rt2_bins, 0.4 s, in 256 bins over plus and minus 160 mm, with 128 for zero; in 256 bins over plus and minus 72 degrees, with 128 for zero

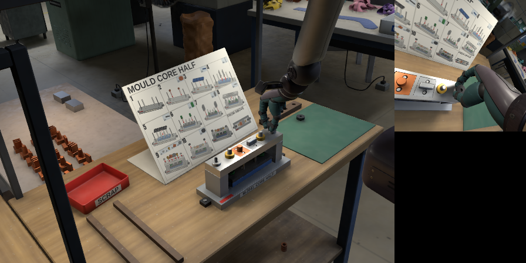R 568 10 128, 0 1 -100, 99 -14 0, 14, tips 18 32 123, 23 57 124, 12 65 125, -10 42 56, -22 41 51. Base. Camera -211 664 702, 76 -41 -50, -50 -87 -6

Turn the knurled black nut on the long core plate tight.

0 127 127 128 128 128 77 255 128 128 128 128 128 128 128 128 128 128 128 128 128 128 128 128 128 128
